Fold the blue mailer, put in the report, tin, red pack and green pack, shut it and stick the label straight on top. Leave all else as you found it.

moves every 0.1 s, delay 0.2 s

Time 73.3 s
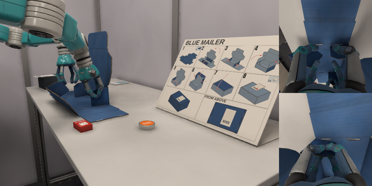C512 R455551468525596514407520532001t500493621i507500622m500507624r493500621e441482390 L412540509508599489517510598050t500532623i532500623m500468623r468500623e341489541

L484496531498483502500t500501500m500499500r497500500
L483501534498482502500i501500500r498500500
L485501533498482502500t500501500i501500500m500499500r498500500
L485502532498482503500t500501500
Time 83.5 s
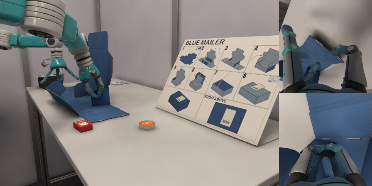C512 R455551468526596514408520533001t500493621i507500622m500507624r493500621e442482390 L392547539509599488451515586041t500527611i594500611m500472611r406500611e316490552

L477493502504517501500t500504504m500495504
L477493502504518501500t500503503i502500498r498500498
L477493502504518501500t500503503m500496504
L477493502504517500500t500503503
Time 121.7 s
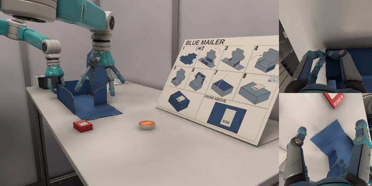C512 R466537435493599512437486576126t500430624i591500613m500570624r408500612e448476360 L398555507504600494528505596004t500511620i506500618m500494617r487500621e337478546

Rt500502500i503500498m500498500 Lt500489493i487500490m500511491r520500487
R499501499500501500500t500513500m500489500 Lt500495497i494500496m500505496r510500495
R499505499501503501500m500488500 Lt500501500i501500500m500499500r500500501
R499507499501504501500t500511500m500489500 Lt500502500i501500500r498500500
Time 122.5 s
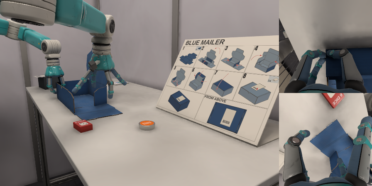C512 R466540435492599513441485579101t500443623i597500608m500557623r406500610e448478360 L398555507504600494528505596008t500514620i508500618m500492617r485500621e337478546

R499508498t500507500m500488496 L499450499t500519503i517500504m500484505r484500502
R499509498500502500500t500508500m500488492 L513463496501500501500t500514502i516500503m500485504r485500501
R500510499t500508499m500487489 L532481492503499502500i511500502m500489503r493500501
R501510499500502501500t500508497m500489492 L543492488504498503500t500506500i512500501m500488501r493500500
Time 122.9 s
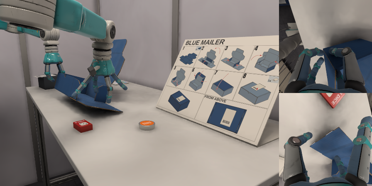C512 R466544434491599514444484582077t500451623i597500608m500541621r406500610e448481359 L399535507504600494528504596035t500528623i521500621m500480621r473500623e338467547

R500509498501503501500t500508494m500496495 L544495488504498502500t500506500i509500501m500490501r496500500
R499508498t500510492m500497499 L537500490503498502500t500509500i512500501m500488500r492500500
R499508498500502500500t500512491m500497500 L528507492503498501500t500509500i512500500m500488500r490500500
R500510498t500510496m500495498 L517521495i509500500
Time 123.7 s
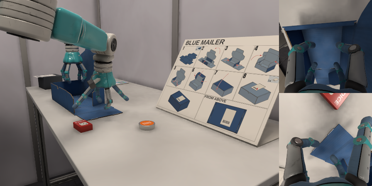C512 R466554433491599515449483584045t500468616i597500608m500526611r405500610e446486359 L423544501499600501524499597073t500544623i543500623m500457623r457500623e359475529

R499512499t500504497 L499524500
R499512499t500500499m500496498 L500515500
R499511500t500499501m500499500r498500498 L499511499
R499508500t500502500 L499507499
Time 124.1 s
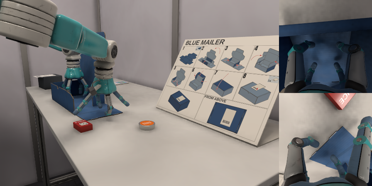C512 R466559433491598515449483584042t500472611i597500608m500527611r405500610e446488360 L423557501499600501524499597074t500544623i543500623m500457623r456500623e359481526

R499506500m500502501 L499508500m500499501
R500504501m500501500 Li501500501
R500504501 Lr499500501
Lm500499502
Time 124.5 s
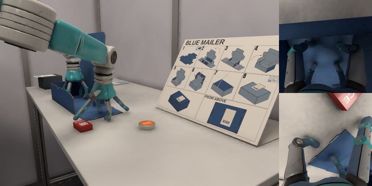C512 R466563433491599515449483584039t500473611i597500608m500526611r406500610e445490361 L423559501500600501524499597074t500544623i543500622m500456622r456500622e359483526

Rt500499502
hold
Rt500498503 Li502500501r499500501
L499509499m500498502
R499502504501497501500
R498502508501493501500t500498503
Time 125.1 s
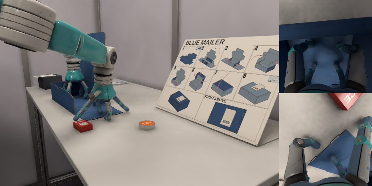C512 R466563433492599514449484584039t500475610i597500608m500526611r406500610e445490361 L423559501500600500524500597074t500544623i543500623m500457623r456500623e359483526

R496502510501493501500t500498503 Lr498500501
R494502510
R494502509t500498503 Lm500497501
R494502508t500498503 Li503500501
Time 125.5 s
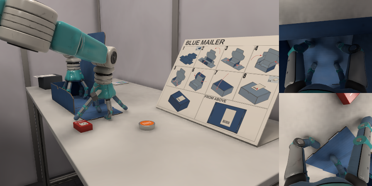C512 R465563436490599514443483580039t500474611i597500608m500526611r406500610e445490364 L423559501500600500524500597073t500544623i543500623m500457623r457500623e359483526

R495502507t500498503
R494502508
R495502507 Lr497500500
R496501506t500503501
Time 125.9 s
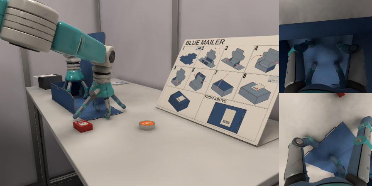C512 R464562438491599514443483580042t500471612i597500608m500526611r406500610e445490366 L423559501500600500524500597073t500544623i543500623m500457623r457500623e359483526

R496499505 Lm500496501
R496497505t500506500
R497495504t500507499
R497493504t500509497 Li504500501
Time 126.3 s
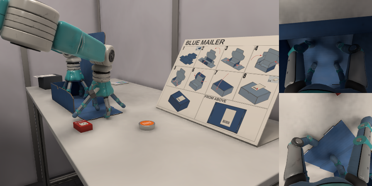C512 R463561439490599514443483580046t500468614i597500608m500526611r405500610e445490366 L423559501499600500524500597074t500544623i543500623m500457623r457500623e359483526

R497490505t500510496
R495486506t500511495 Lr496500501
R493484509t500512494 Lm500495502
R491483512
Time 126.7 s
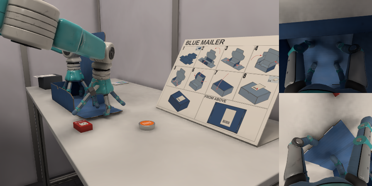C512 R463559439490599514443483580045t500468615i597500608m500526611r405500610e445489366 L423559501499600501524500597074t500544623i544500623m500457623r457500623e359483526

R489483514t500513493 L498509500
R488485517t500515492 Li504500500
R494490510t500502498 Lm500495501r496500500
R498495503500500500500t500495502
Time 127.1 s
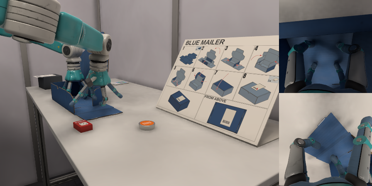C512 R460551444490598514443482580033t500480608i597500608m500526611r405500610e446485368 L423559501499600500525500597074t500544623i544500623m500457623r456500623e359483526

Rt500493504
Lm500494501
hold
hold
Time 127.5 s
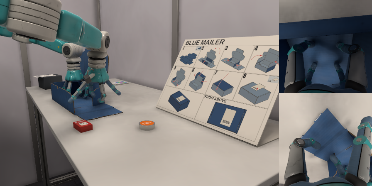C512 R459550445490598514443482580038t500475611i597500608m500526611r405500610e446485368 L423559501499600500524500597074t500544623i544500623m500457623r456500623e359483526

hold
R502500501
Li503500500
hold
Li503500501
Lm500493501
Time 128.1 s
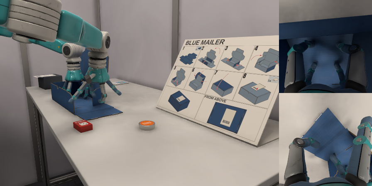C512 R459551445490598514443482580039t500474611i597500608m500526611r405500610e446485369 L423559501499600500524500597074t500544623i544500623m500456623r456500623e359483526

R502500498
R505501493 Li502500501r497500501
R509502488
R512504484
R512502483500499500500t500499500m500501500 Lr498500501
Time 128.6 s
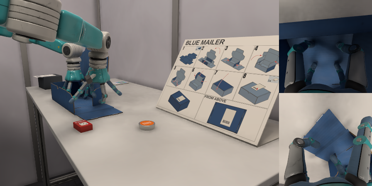C512 R461551443490598514443482580039t500474611i597500608m500526611r405500610e446485366 L423559501499600500524500597074t500544623i544500623m500456623r455500623e359483526

R508491484500495499500
R503482486500490498500t500497500m500503500
R498484490501485498500
R494491493501483498500t500497500m500504500 Lm500492501
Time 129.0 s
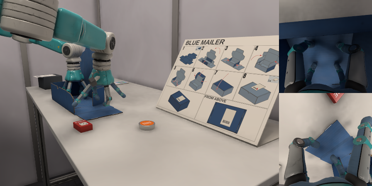C512 R464551436490598514440483578041t500473611i597500608m500527611r405500610e447484362 L423559501500600500524500597074t500544623i544500623m500456623r456500623e359483526

R493495494501483497500
R493495495501484497500t500498501m500503501 Lr498500500
R494496496500486498500t500498501
R495496497500489498500t500498501m500502502
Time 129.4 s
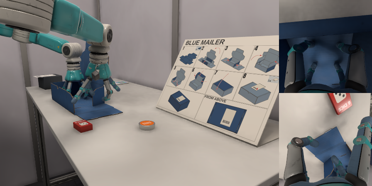C512 R462546433490599513423484561047t500470611i597500608m500530611r405500610e447481357 L423559501500600500524500597074t500544623i544500623m500456623r456500623e359483526

R496496497501490499500t500498501
R496496497501490499500m500502502
R496497497500491498500m500501501
R496497497500491498500t500498502m500501502
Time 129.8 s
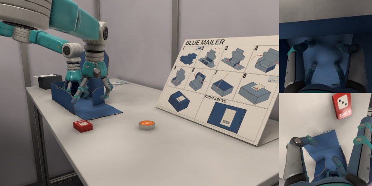C512 R460544431491599513412486546052t500468613i597500608m500533613r405500610e447480355 L423559501499600500524500597074t500544623i544500623m500456623r455500623e359483526

R496496497501490499500 Lm500491501
R496496497501489499500t500497503m500502503
R495496496501486498500t500498502m500502502 Li501500501
R494496495500486497500 Lr499500500
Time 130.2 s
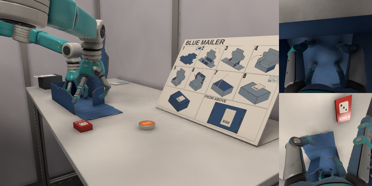C512 R458543429491599512406488533056t500466614i597500608m500535615r405500610e448479353 L423559501499600500524500597074t500544623i544500623m500456623r455500623e359483526

R496497497500492498500
Lr499500501
hold
R501499500500500501500
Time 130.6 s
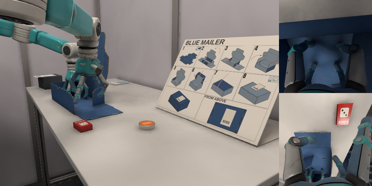C512 R456542428492599511402491516059t500464616i597500608m500536617r405500610e448478351 L423559501499600500524500597074t500544623i544500623m500456623r455500623e359483526

hold
hold
R500500500t500499501 Lm500490501
Rt500493504i495500504m500507504r503500502
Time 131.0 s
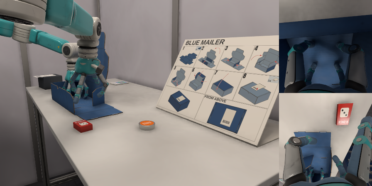C512 R456541428492599512402490516059t500464617i597500608m500536617r405500610e448478351 L423559501500600500524500597074t500544623i544500623m500456623r455500623e359483526

Rt500481508i487500510m500519508r511500508 Lr500500501
Rt500471506i481500512m500529506r518500511
Rt500475502i481500510m500527502r517500509
Ri487500506m500518498r510500504
Rt500492499i494500503m500508499r503500501
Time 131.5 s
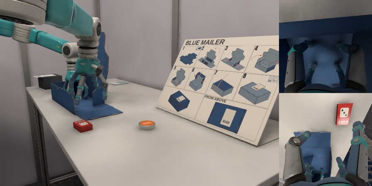C512 R456542428492599512402490516108t500439625i582500619m500560625r421500621e448478351 L423559501500600500524500597074t500544623i545500623m500456623r456500623e359483526

Rr499500498
Rm500501500r497500498 Li500500501r499500500
R499503503i499500500r497500497
R493513509r496500497
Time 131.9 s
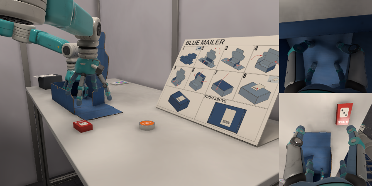C512 R456542428492599512402490516126t500427623i573500623m500573623r431500626e448478351 L423559501500600500524500597074t500544623i545500623m500456623r456500624e359483526

R487523515t500501500
R484525519
R490521521
R507511521
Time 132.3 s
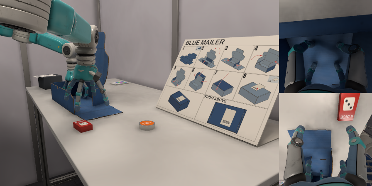C512 R451550433491599511402490516126t500428624i572500623m500573623r428500624e447483357 L423559501499600500524500597074t500544623i545500623m500456623r456500623e359483526

R520502520 Lr499500500
R521499522 Lr500500499
R512499525 Lr500500499
R499498527m500499500 Li499500500r500500501
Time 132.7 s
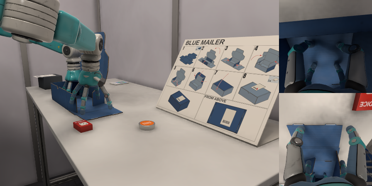C512 R456553441491599511402490516126t500428623i572500623m500573623r428500623e446485364 L423559501499600500524500597074t500544623i545500623m500456623r456500623e359483526

R490499524 Lm500491501r500500501
R492499514
hold
Rm500502499 L498509499
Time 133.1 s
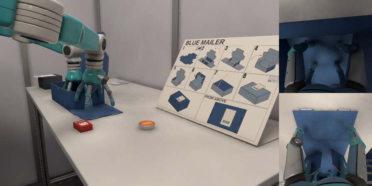C512 R455553451491599511402490515126t500428623i572500623m500570624r428500623e445486375 L423559501499600500524500597075t500544623i544500623m500456623r456500623e359483526

Rm500503499
R498499504
R491499513500500500500
R485499521m500504499
R484499524m500504498
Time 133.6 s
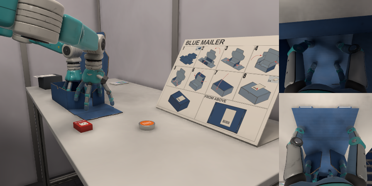C512 R455553452492599511402490516126t500428623i572500623m500571624r428500623e445486376 L423559501499600500524500597075t500544623i545500623m500456623r456500623e359483526

R485499524m500505498
R485499526m500505498
R487499525
R495499518m500505498r497500499 Li498500501
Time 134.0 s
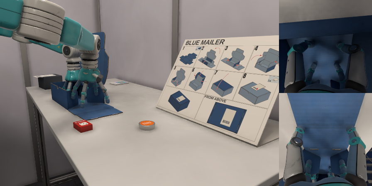C512 R449553461492599511402490515126t500428623i572500623m500570624r430500624e442486385 L423559501499600500524500597075t500544623i545500623m500456623r456500623e359483526

R501500508r496500498 Lm500492501
R497500499
R491499494m500502499
R489499492m500501499r497500499
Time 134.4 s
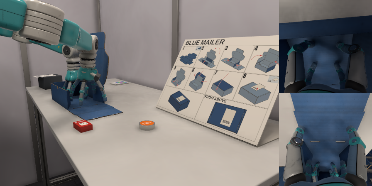C512 R446553468492599511402490515126t500428623i572500623m500574623r429500624e439486392 L423559501499600500524500597075t500544623i544500623m500456623r456500623e359483526

R494500490
R509500486m500500499
R523500480m500501500 Lr501500500
R528499474m500500501
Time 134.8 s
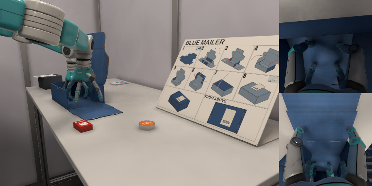C512 R442553465492599512402490516126t500428623i572500623m500574622r426500623e441487388 L423559501499600500524500597075t500544623i544500623m500456623r456500623e359483526

R527498470r500500499
R526495467499500499500m500498501r501500501
R525493467498502498500t500501500i498500501m500497501r503500501
R520492472498505499500t500506502i489500503m500489503r511500504
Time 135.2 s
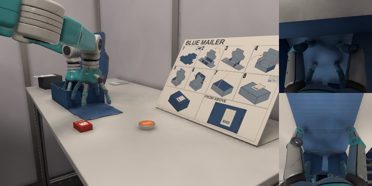C512 R454552453492599511402490516126t500428623i572500623m500574623r426500622e445485375 L423559501499600500524500597075t500544623i544500623m500456623r456500623e359483526

R515491479498508501500t500504500i495500500m500495500r506500500
R511490487499512502500t500503499m500497499
R507489491499515503500t500502498i499500498m500499498r501500498 Li497500500
R506489492500516503500t500503499i498500499m500497499r503500499
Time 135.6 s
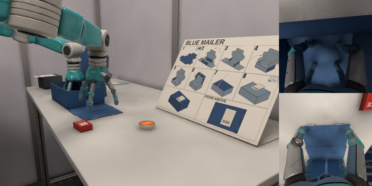C512 R462549442494599509403492522121t500432624i565500625m500566625r434500625e447483369 L423559501499600500524500597075t500544623i544500623m500456623r456500623e359483526

R506489493500516502500t500504500i496500500m500496500r505500500 Lr501500501
R506490492500516502500t500504500i495500500m500495500r505500500
R505491494500514503500t500504500
R503495496500508502500t500503500 Lm500493501
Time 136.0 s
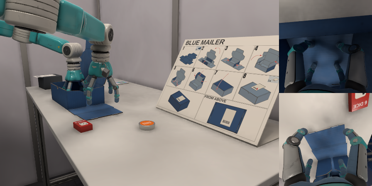C512 R464545438493599511411489544114t500436623i563500623m500563623r437500623e447481365 L423559501499600500524500597075t500544623i544500623m500456623r456500623e359483526

R501498499t500504501i491500501m500491501r509500501
Rt500498500i499500500m500499500r501500500
Rt500499500i502500500
Rr496500500 Lr501500500
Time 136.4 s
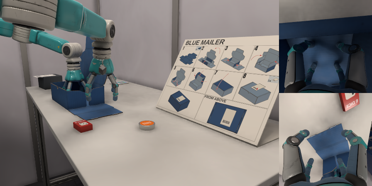C512 R466543437492599512418486556102t500441623i556500624m500557624r443500624e448480362 L423559501500600500524500597075t500544623i544500623m500456623r456500623e359483526

Rt500498500i510500499m500505500r492500499
Rt500494501i518500496m500508501r478500495
Rt500492501i527500491m500511500r474500492
Rt500491500i526500488m500510500r475500489
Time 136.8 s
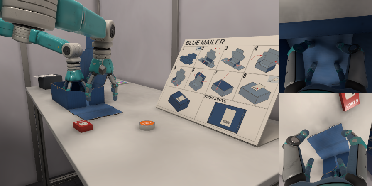C512 R466543437492599512418487556110t500438623i564500623m500561624r437500623e448480362 L423559501500600500524500597075t500544623i544500623m500456623r456500623e359483526

Rt500494499i518500490m500506499r484500491 Li496500500
hold
Ri504500497r494500495
Ri504500497
